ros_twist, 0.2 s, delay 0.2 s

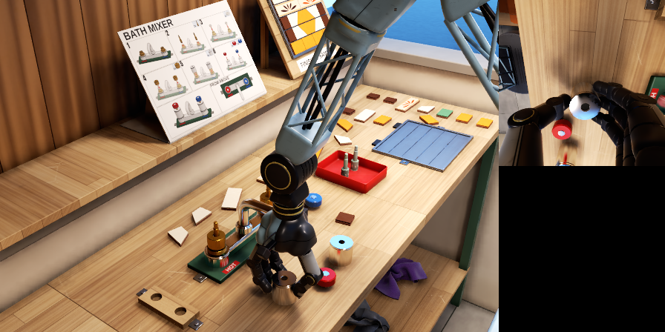R 572 43 46, 0 0 -100, 100 -1 0, 46, tips 0 -31 174, 30 28 176, 0 39 178, -30 27 176. Camera 111 793 820, 52 -70 -49, -81 -59 -2

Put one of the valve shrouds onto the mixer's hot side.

twist: {linear: {x: -0.003, y: -0.002, z: 0.073}, angular: {x: 0.00, y: 0.00, z: 0.00}}
gripper: {position: 0.031}
thumb: {thumb_x: 0.000, thumb_y: 0.008, thumb_z: -0.001}
index: {index_x: 0.000, index_y: 0.000, index_z: 0.000}
middle: {middle_x: 0.000, middle_y: -0.016, middle_z: -0.004}
ring: {ring_x: 0.000, ring_y: -0.009, ring_z: -0.001}
